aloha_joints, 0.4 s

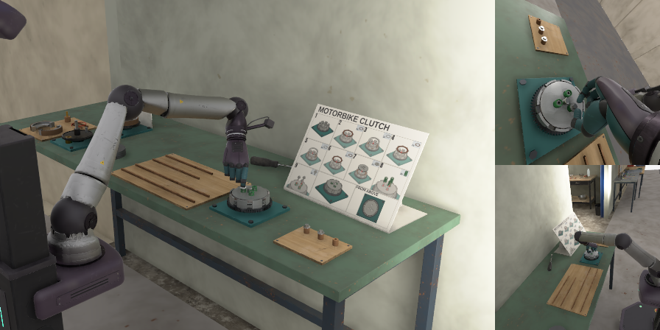R joints -20 46 -41 64 -5 97 118, 561 -108 70, 0 0 -100, -68 -73 0, 5, tips 15 32 106, 19 59 106, 6 45 63, -11 44 56, -22 42 51. Torso joints 540. Base. Camera -635 -1314 787, 66 66 -36, 70 -71 0
[-0.341, 0.803, -0.708, 1.113, -0.079, 1.685, 2.053, 0.05, 0.015, 0.032, 0.106, 0.019, 0.059, 0.106, 0.006, 0.045, 0.063, -0.011, 0.044, 0.056, -0.022, 0.042, 0.051, 0.540, 0.000, 0.000, 0.000]

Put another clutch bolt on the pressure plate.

[-0.337, 0.793, -0.712, 1.086, -0.086, 1.719, 2.037, 0.07, 0.017, 0.031, 0.106, 0.018, 0.063, 0.108, 0.006, 0.044, 0.073, -0.010, 0.041, 0.064, -0.021, 0.039, 0.058, 0.540, 0.000, 0.000, 0.000]
